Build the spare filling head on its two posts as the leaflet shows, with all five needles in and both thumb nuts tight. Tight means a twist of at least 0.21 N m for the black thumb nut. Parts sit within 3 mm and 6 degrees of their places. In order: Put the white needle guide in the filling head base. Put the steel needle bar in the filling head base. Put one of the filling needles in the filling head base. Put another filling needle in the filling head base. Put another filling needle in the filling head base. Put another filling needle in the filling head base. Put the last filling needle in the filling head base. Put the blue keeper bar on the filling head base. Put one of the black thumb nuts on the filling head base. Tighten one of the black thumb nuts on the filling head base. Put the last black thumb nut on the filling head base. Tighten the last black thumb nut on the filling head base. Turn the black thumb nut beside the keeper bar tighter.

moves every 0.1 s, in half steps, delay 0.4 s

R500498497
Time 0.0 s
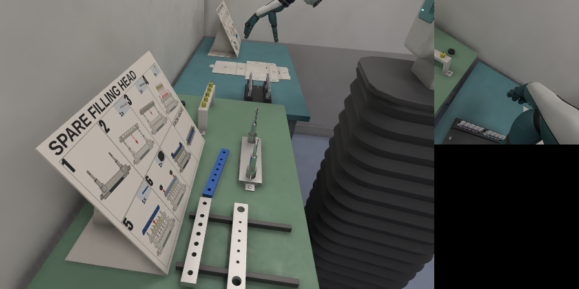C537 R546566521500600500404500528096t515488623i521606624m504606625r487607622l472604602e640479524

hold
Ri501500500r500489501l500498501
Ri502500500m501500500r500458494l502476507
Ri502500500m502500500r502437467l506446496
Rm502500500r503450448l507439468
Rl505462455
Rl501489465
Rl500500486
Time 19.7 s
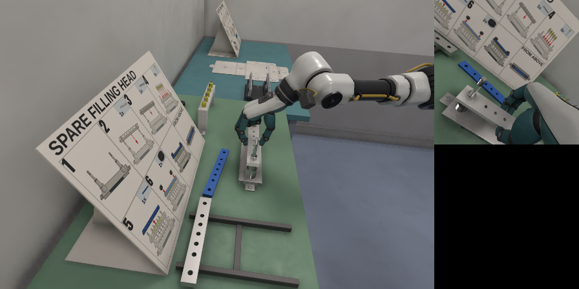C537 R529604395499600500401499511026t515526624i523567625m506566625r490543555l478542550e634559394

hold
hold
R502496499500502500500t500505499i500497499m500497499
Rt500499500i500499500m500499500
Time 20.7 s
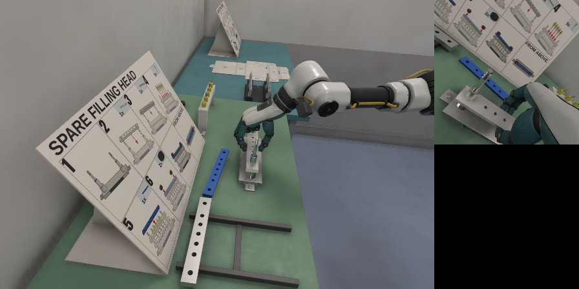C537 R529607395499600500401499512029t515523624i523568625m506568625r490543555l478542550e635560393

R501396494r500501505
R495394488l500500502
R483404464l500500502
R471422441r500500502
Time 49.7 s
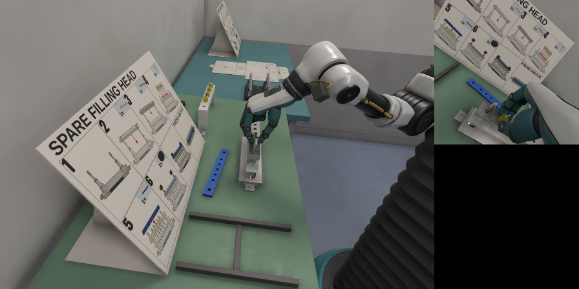C537 R528593384495600498401495513005t514537625i524558625m506557625r490543556l478542551e627577398

R502462499t500488500i500511500m500512500r500498503l500498504
R500436500t501491500i500508500m500509500r500497504l500499503
R499416506t501495500i500504500r500499505l501498505
R490410522502498499500r500499503
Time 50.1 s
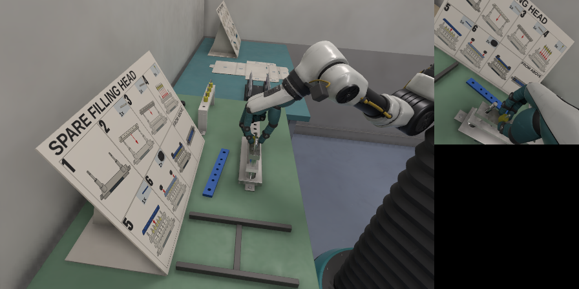C537 R528593384495600497401496514010t514534625i524560625m506559625r490543556l478542551e626577398

R479416541m501500501l500500502
R466444565r500500502l500500502
R457474583500500497500r500500502
R453502594r500500502
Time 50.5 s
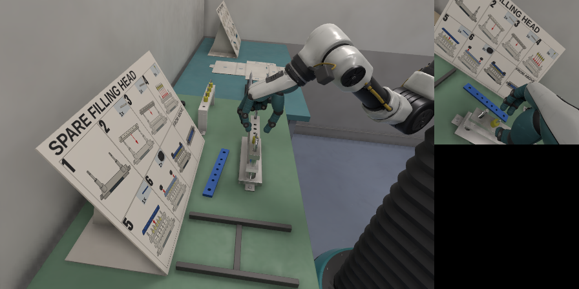C537 R528580385495600497401496514029t515525625i524569625m506569625r490541561l479540555e619574398

R452514592502500499500r500500502l500500502
R454522591502500499500r500500502
R452522592502500499500r500500502
R452522592
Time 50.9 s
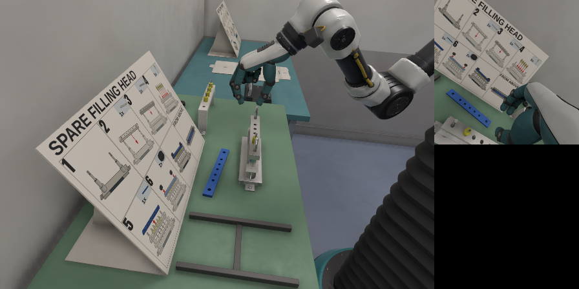C537 R520572399497600498401497513028t515525625i524568625m507569626r490540563l478539557e609568415

R452522592502500499500
R450522594
R451522591
R456524584503500500500
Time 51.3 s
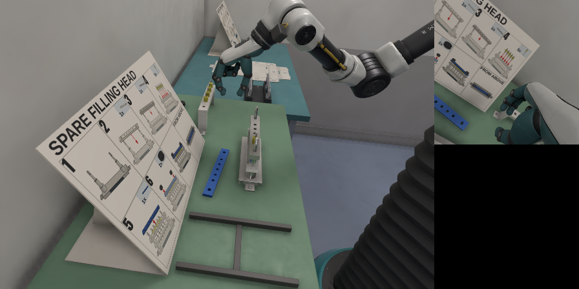C537 R510576417499600499401499513028t515525625i524568625m507569626r490540566l478539559e606562431

R462524573
R476526549
R490524522
R500516503
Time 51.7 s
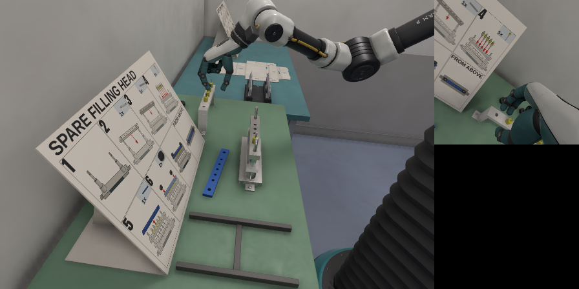C537 R500582436500600499401500512028t515525625i524568625m507569626r490540566l478539559e601555437

hold
R503498497500500500500
hold
hold
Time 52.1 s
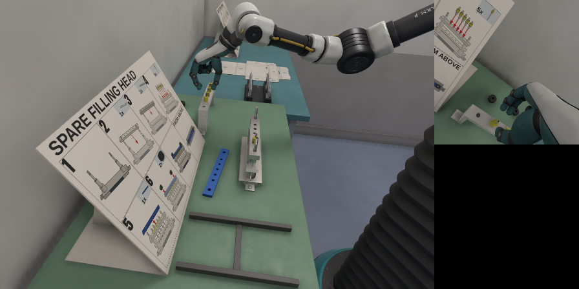C537 R495587445500600500401500513028t515525625i524568625m507569626r490540566l478539559e598552437

R504514499
R504530499
R504540499
R502534499
